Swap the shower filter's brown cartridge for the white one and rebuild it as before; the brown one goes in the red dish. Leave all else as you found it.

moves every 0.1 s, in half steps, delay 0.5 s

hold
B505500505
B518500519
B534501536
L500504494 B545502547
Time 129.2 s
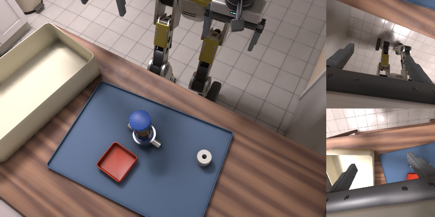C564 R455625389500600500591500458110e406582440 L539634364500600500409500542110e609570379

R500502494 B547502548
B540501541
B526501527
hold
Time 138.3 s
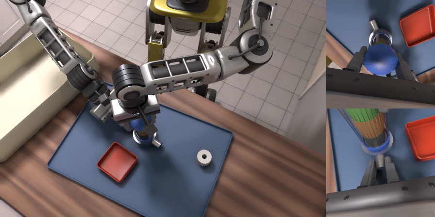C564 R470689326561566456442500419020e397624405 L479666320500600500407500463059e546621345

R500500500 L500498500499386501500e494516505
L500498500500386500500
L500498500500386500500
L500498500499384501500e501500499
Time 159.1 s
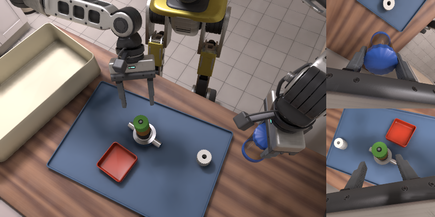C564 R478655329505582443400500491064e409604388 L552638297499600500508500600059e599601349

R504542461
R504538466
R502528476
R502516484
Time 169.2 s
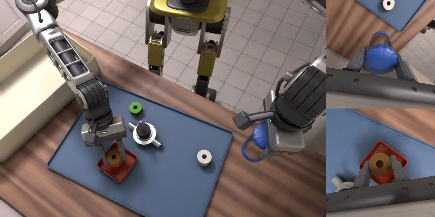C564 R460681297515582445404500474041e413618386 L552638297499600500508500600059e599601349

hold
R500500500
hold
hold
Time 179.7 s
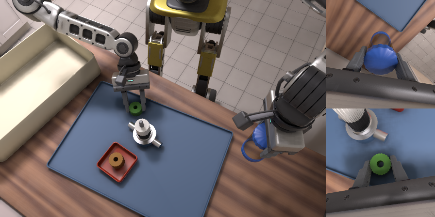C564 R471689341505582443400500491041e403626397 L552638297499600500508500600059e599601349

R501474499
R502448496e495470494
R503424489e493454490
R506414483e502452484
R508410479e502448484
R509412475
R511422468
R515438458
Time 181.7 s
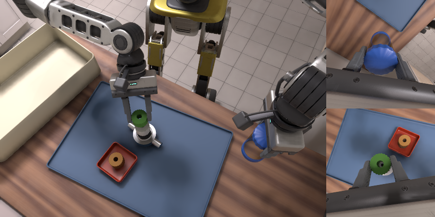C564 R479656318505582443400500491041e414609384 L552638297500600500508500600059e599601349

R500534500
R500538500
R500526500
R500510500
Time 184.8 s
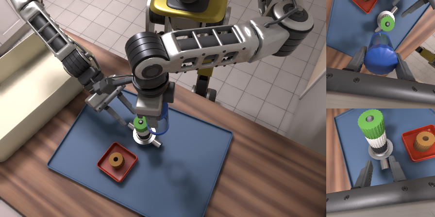C564 R468678328560565454438500421036e394614406 L489639317500600500514500599059e557599342

hold
hold
R507514496 L500516500
R512528492 L497532500
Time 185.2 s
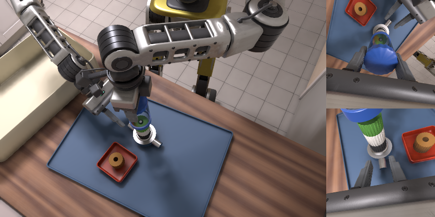C564 R467678328562565456442500419036e394617407 L479639320500600500514500599059e546598344

R510538493 L499552499501502499500
R506538495 L499566499
R503534497 L500574500500500500500
R501524499 L500572500
R500512500 L500560500
R499506501499500501464 L500544500
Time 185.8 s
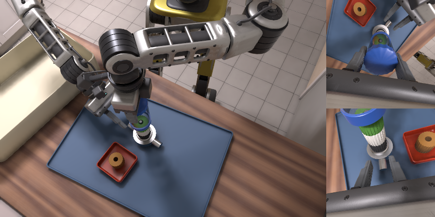C564 R469681327562565456442501419036e395619406 L479643320500600500514500599059e546600344

L500526500
L500514500
L500506500
hold
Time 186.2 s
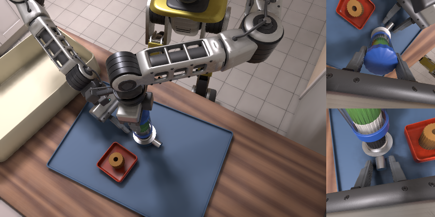C564 R470688326562564456442500419036e397623404 L479657320500600500514500599059e547607343

hold
L500504500500546500500
L500504500500594500500
R500500500501500499500 L500504500500614500500
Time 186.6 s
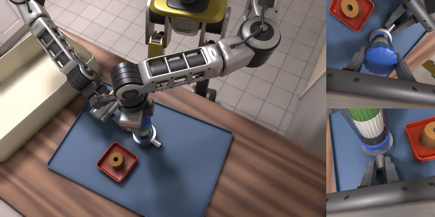C564 R470689326562564455442500419020e397623404 L479664320500600500514500599059e547611343

L500502500499614499500
L500502500499616499500
L500502500499616499500
L500502500499614499500
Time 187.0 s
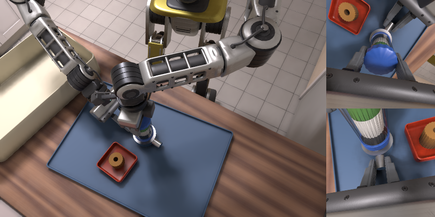C564 R470689326562565455442499419020e397623404 L479664320500600500535500594059e547611343

L500502500499614499500
L499502499499616499500
L499502499499616499500
L499502499497614500500
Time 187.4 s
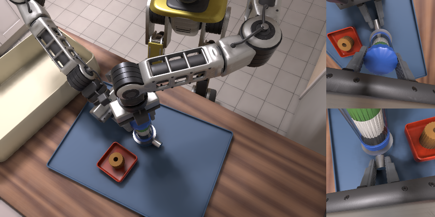C564 R470689326562564455442499419020e397624404 L479664320500600500589500546059e547610343

L499502499497614500500
L499502499497614500500
L499502499497616500500
L499502499499616501500
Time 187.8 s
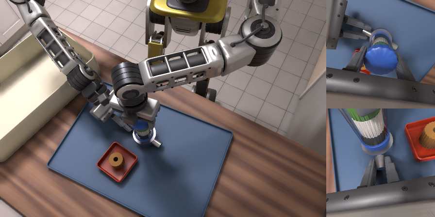C564 R470689326562564455442500419020e397624404 L479664320500600501589500455059e547610343

L499502499499614501500
L499502499499614501500
L499502499499616501500
L497502500499616501500
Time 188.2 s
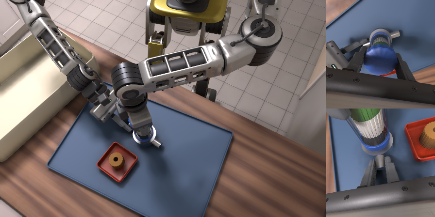C564 R470689326562564455442499419020e397624404 L479664320500600500537500407059e547609343

L497502500499614501500
L497502500499614501500
L497502500499614501500
L499502501499616501500
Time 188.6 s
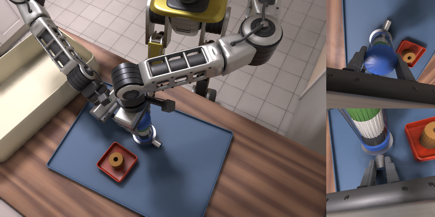C564 R470689326562565455442499419020e397623404 L479664320500600501455501410059e547609343

L499502501499616501500
L499502501500614500500
L497500500500606500500
L499500501501568501500
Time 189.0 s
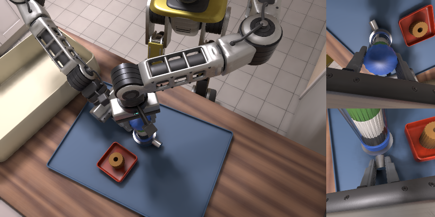C564 R470689326562565455442499419020e397623404 L479664320500600500401501483059e547609343

L500500500501526501500
hold
hold
L499500501500488500512
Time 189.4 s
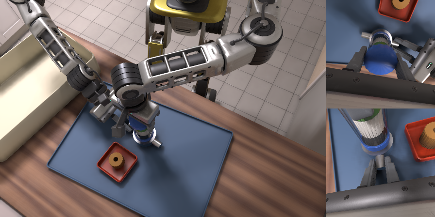C564 R470689326562565455442500419020e397623404 L479665320501600500421500562059e547608343

L499500501500470500500
L500500500501438501500
L501500499500406503500
L500500500499388501500
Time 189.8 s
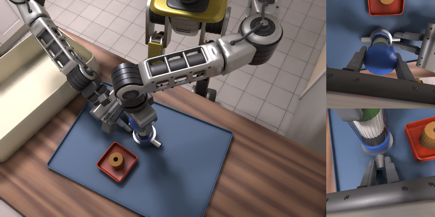C564 R470689326562565456442500419020e397623404 L479665320500600500436500577059e547608343

L500500500500386500500
L500500500500386500500
L500502500501386501500
L500502500500386500500
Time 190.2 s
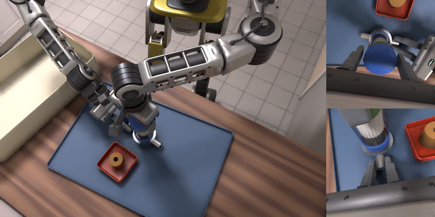C564 R470689326562565456442500419020e397624404 L479665320500600500415500552071e547608343

L500500500500386500500
L499498499499386501500
L499500499499384501500
L500500500500384500500
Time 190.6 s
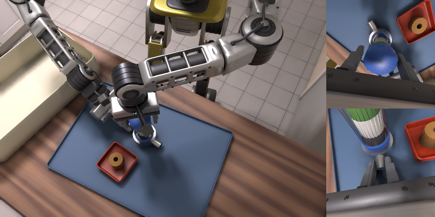C564 R470689326562565456442500419020e397623404 L479665320500600500404500472071e547608343

L500500500500386500500
L500500500500386500500
L500500500499386501500
L500500500499386501500
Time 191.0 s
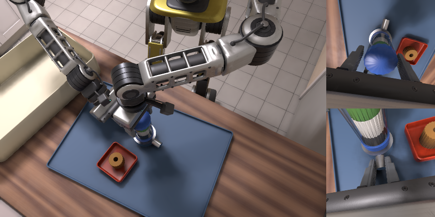C564 R470689326562565456442500419020e397623404 L479665320500600500457500410071e547609343

L500500500501386501500
L500500500501386501500
L500500500500386500500
L500500500500386500500
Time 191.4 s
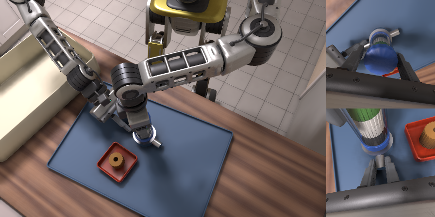C564 R470689326562565456442500419020e397623404 L479665320500600500538500408071e547609343

L500500500500390500500
L500500500500412500500
L500500500500440500479
L500500500500470500500
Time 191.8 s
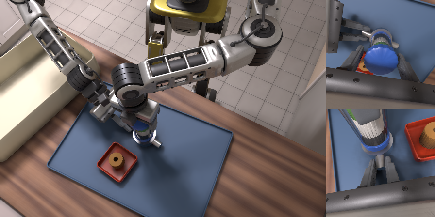C564 R470689326562565456442500419020e397623404 L479665320500600500594500466071e547609343

L500500500500500500500
L500500500500546500500
L500502500500590500500
L500502500500610500500
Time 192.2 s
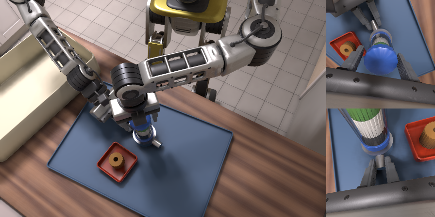C564 R470689326562565456442500419020e397623404 L479665320500600500595500531071e547609343

L500502500500614500500
L500502500499614499500
L500502500499614499500
L500502500499614499500
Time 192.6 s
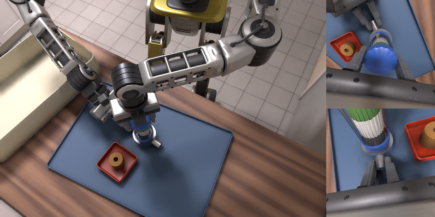C564 R470689326562565455442500419020e397623404 L479665320500600500598500522059e547609343

L499502499500614500500
L499502499500616500500
L500502500499616499500
L500502500497614500500
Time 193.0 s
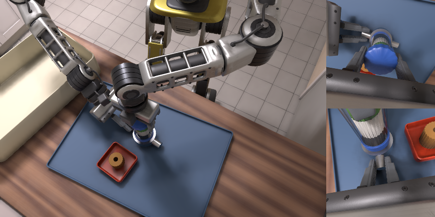C564 R470689326562564455442500419020e397624404 L479665320500600500582500443059e547609343

L499502499499614501500
L499502499500614500500
L499502499499614501500
L500502500499614501500
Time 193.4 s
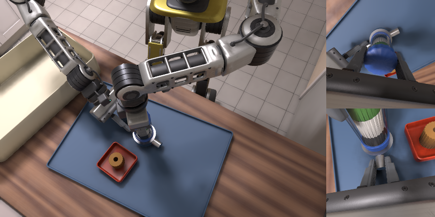C564 R470689326562565455442500419020e397623404 L479665320500600501512501401059e547609343

L500502500499614501500
L497502500499616501500
L497502500499616501500
L497502500499614501500
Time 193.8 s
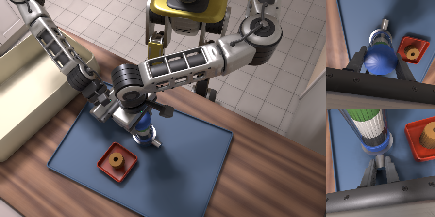C564 R470689326562565455442500419020e397623404 L479665320500600501434501424059e547609343

L499502501499614501500
L500502500500614500500
L500502500500606500500
L500500500501568501500
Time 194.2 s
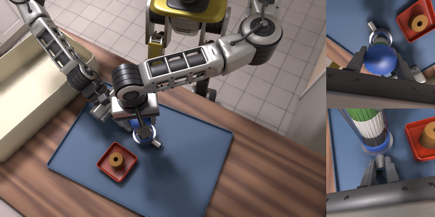C564 R470689326562565455442500419020e397623404 L479665320500600501400500499059e547608343

hold
L499500501500504500500
hold
L500500500501498501512
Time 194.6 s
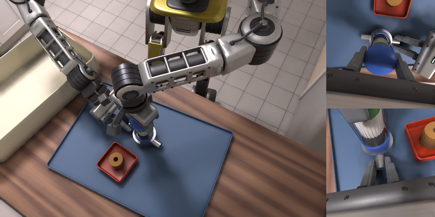C564 R470689326562565456442500419020e397623404 L479665320501600500431500573059e547608343

L500500500501488501500
L500500500499472501500
L500500500499438501500
L501500499500406500500
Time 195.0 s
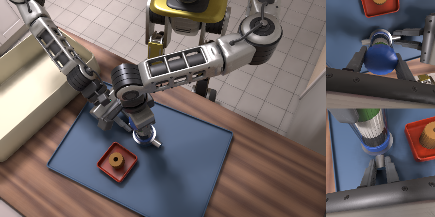C564 R470689326562565455442500419020e397623404 L479665320501600500447500585059e547608343

L501500499500390500500
L500500500500386500500
L500500500501384501500
L499500499501384501500
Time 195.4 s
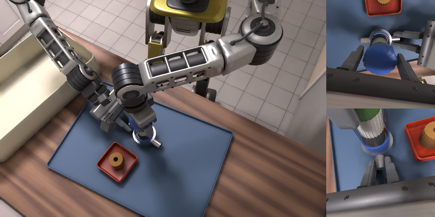C564 R470689326562565456442500419020e397623404 L479665320500600500435500576071e547608343

L499502499500386500500
L499502501500386500500
L500500500500386500500
L500500500499386501500
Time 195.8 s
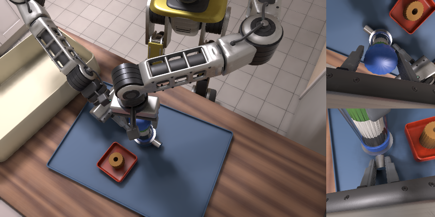C564 R470689326562565456442500419020e397623404 L479665320500600500400500507071e547608343

L500500500499386501500
L500500500500386500500
L500500500500386500500
L500500500500386500500
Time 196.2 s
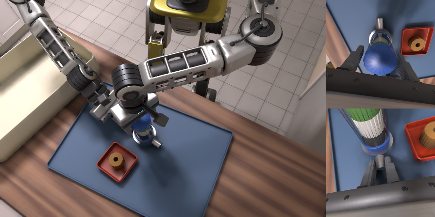C564 R470689326562565456442500419020e397623404 L479665320500600500428500430071e547609343

L500500500500386500500
L500500500500386500500
L500500500499386501500
L500500500499386501500
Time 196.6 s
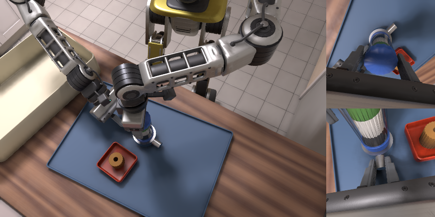C564 R470689326562565456442500419020e397623404 L479665320500600500504500400071e547609343

L500500500500386500500
L500500500500390500500
L500500500500412500500
L500500500500440500479
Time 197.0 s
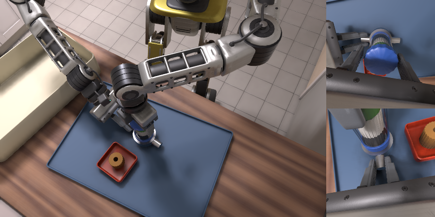C564 R470689326562565456442500419020e397623404 L479665320500600500577500436071e547609343

L500500500500470500500
L500500500500498500500
L500500500500546500500
L500500500500590500500
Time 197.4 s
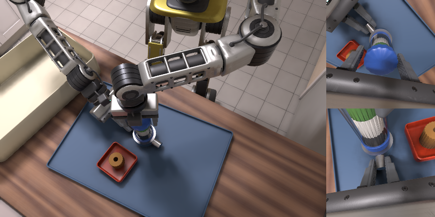C564 R470689326562565456442500419020e397623404 L479665320501600500599500510071e547609343

L500500500500610500500
L500500500500614500500
L500500500500614500500
L500500500500614500500
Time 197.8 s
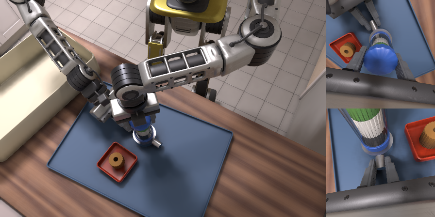C564 R470689326562565456442500419020e397623404 L479665320501600500597499524059e547609343

L500500500500614500500
L500500500500614500500
L500500500500616500500
L500500500499616499500
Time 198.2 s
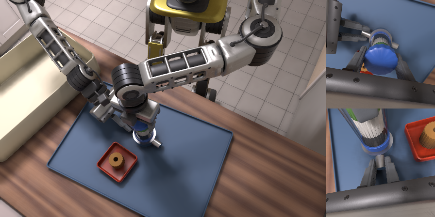C564 R470689326562565455442500419020e397623404 L479665320500600500590500457059e547609343

L500500500499614499500
L500500500499614499500
L500500500500614500500
L500500500500614500500
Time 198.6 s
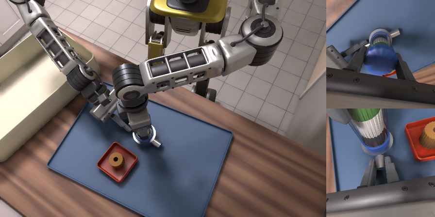C564 R470689326562565455442500419020e397623404 L479665320500600500519500402059e547609343

L500500500499614499500
L500500500499614499500
L500500500500614500500
L500500500500614500500
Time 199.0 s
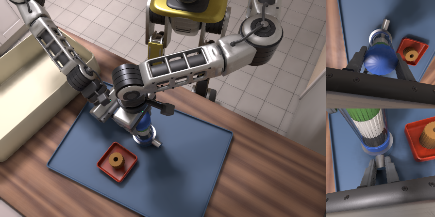C564 R470689326562564455442500419020e397624404 L479666320500600500448500415059e547609343

L500500500499616501500
L500500500499608501500
L500500500500568500500
hold
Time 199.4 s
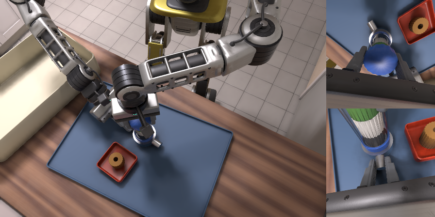C564 R470689326562564455442500419020e397624404 L479666320500600501400500492059e547609343

L500500500499504501500
hold
hold
L499500499500488500512
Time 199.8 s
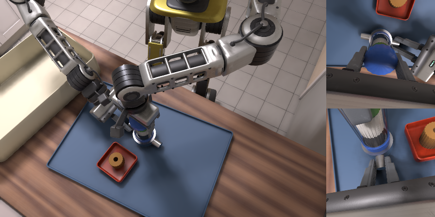C564 R470689326562565455442499419020e397623404 L479666320500600501424500564059e547609343

L499500499500470500500
L500500500499438501500
L500500500499406501500
L500500500499390501500
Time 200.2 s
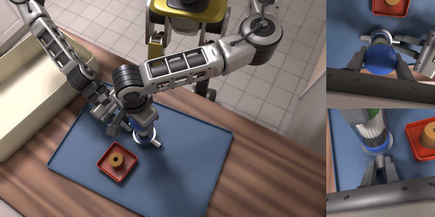C564 R470689326562565455442499419020e397623404 L479666320500600501427500568059e547608343

L500500500500386500500
L500500500500384500500
L500500500500384500500
L500500500500386500500
